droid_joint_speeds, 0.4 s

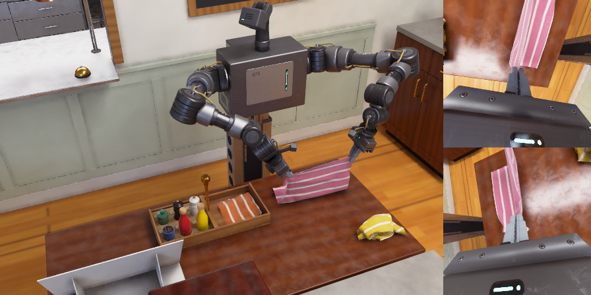R joints 108 30 -122 109 -29 20 -93, 490 -75 169, -10 57 -82, 99 0 -12, 2. L joints 104 38 -107 106 -65 21 73, 494 196 169, -12 -29 -95, -99 0 12, 2. Torso joints 765. Base. Camera 1726 -731 1272, -78 25 -57, 33 94 -4

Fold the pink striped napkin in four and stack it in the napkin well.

[-0.19, -0.10, -0.06, -0.35, 0.06, 0.07, -0.23, 0.97, -0.17, -0.13, -0.07, -0.37, 0.08, -0.06, -0.27, 0.96, 0.000, 0.000, 0.000, 0.000]
